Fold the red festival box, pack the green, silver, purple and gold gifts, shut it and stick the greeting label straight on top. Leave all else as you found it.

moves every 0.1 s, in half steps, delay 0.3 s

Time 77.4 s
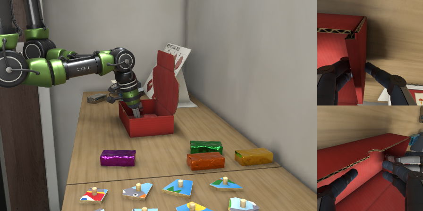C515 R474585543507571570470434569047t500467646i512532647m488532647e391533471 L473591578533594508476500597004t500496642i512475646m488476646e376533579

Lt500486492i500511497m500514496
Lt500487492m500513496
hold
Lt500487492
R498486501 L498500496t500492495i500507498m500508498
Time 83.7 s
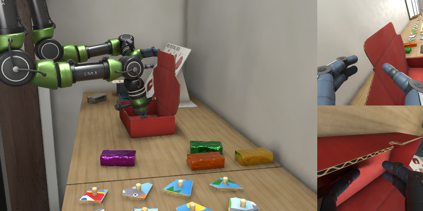C515 R479590541501570571463435566043t500471645i512532647m488532647e396533473 L492541577578505438445553436048t500533646i512468647m488468647e381532585

L497502508548514456500
Rt500469500 L496502511550516455500
Rt500468500 L496504511550516455500
L494502507549514458500
Rt500468500 L490502507546512462500
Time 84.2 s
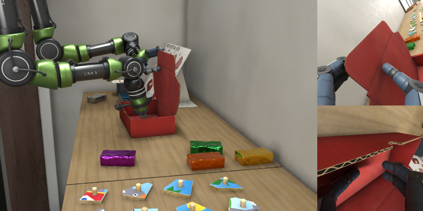C515 R479590541501570571463434566043t500471645i512532647m488532647e396533473 L497542568575504435454574451048t500533646i512468647m488468647e382532584

Rt500467500 L489500505543510463500i500501500
Rt500467499 L487500506541510464500
Rt500466499 L486504504542508461500t500497500m500502500
L486508504541508460500t500494499i500505499m500505499
Rt500466499 L486510504542508457500t500491498i500507499m500506499
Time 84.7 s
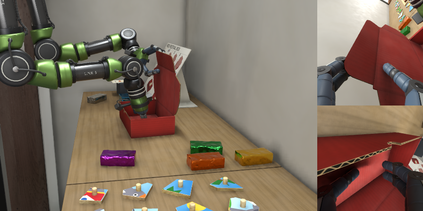C515 R479590541501570571463434565045t500470645i512532647m488532647e396533473 L494542570569506428478597487051t500534646i512466647m488468647e379532583

L486512504542508457500t500494499i500506499m500504499
Rt500465499 L486520504549506454500t500498500i500505499m500501500
L485532505557504450500t500501500m500499500
L484546503556502453500t500503500i500505499m500498500
L485558500545500460500t500506501i500505499m500497500
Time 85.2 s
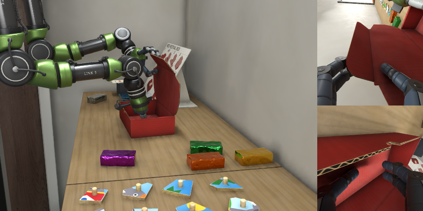C515 R479590541501570571462434565045t500469645i512532647m488532647e396533473 L491544570565508425506598516042t500528645i512465647m488473646e372533581

Rt500466498 L484564494528500479500t500512502i500502500m500492501
L482564489511496495500t500512502m500492501
L485558487497492519500t500514501
L493552490487488539500t500511501m500497500
L504542494482486552500i500506499
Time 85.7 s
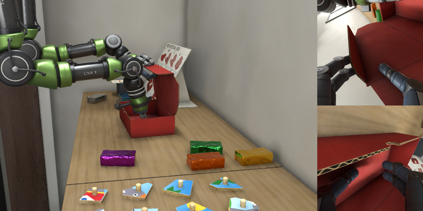C515 R479589541501570571462434565046t500468645i512532647m488532647e396533473 L487551570567513427532584544044t500527644i512461647m488470646e363533578

R497520493 L512536497482486557500t500499500i500507499m500506499
R495480494 L513524499487488545500m500510499
R493426490497500503500t500464498i500502500m500502500 L507514501m500513499
R486392465493504499500t500459494i500511500m500511500 L473488519i500499500m500515499
R479380435488506492500t500475494 L433460541t500498500i500502500m500504500
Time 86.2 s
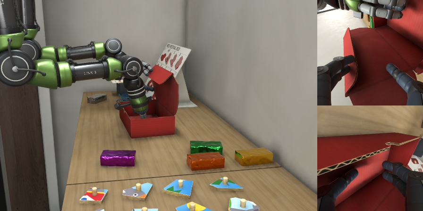C515 R479589542501570571462434565047t500467645i512532647m488532647e396533473 L486561569567525431504592538064t500540646i512464646m488454647e366533579

R472392399480510485500t500504500 L407462566503506503500t500495500m500496500
R471408373474512481500t500524504 L403490581511516504500t500495499i500504500m500503500
R488424356469516479500t500527505 L427534553521530508500t500498500i500501500m500502500
R513438349466516478500t500519502 L459566506532542512500t500498500m500505500
R543454353465518476500 L496564438537548514500m500505500
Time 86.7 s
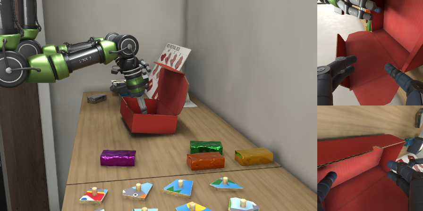C515 R476571532505575566463440571096t500428641i512541647m488541647e390533470 L479558575566530431496593537056t500536646i512467646m488461646e362533577

R570468359464518474500 L524542393534546513500t500499500
R596482371465518476500 L528534393524532509500t500494499i500505500m500504500
R612494384466516478500 L519542426t500500501i500500501
R628506400469516479500 L504546465t500501500
R638516411471514480500 L500540489i500498500
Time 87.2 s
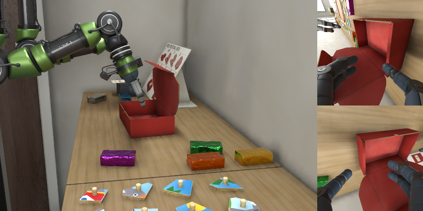C515 R483559500527586544464467587069t500456645i512542647m488542647e383532469 L472568571541551424504582557048t500533645i512468646m488467646e367533579

R646524425474512481500 L497526499
R652530434477512484500 Lt500506501
R658536442481510487500 Lt500510502
R659540448484508490500 Lt500513503
R661542454 L498494495496500502500t500515503
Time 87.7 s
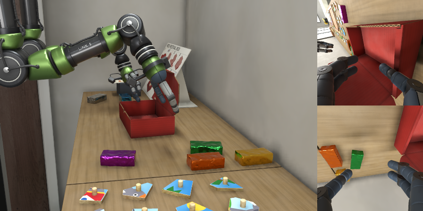C515 R510561480542588522470490595069t500456645i512542647m488542647e402532473 L473574565537554425506579560039t500524643i512468647m488468646e367533579

R660544461 L495468498t500517503
R662544464 L479438522502506505500t500527501i500491500m500492500
R656542467 L461414559513512509500t500533498i500483500m500483500
R616528474 L436408592530524517500t500523498i500476500m500476500
R563512485 L418420610544534524500t500518499i500473500m500475500
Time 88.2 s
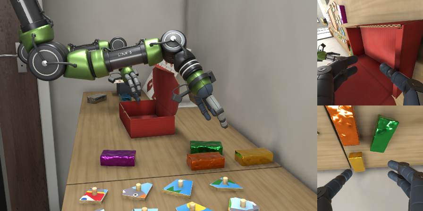C515 R541570470547587514474499597069t500456645i512542647m488542647e424528474 L473573564537555425505579561046t500531645i512468646m488468646e367533579

L406440617556540527500t500509501m500480500
L401458621563544528500t500505501
L399478622566546529500
R500498500499500498500 L399496622564546535500
R500500500 L401516621561544538500
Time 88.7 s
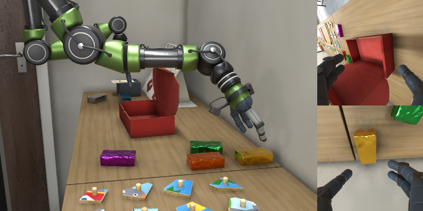C515 R563576465547587513474499597069t500456645i512542647m488542647e445517473 L459557584514578438509561579113t500567645i512436647m488437647e372533580

L402534619560542541500
L403554616558540542500
L404568613557540540500
L407580610556540536500
L411586604554540533500
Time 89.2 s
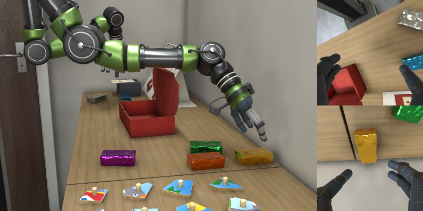C515 R563576465548587513474500597069t500456645i512542647m488542647e445517473 L438559611479595479527526593116t500568645i512435647m488434647e368533579

L432568577541530523500
L460540542524518513500
hold
L495504504
hold
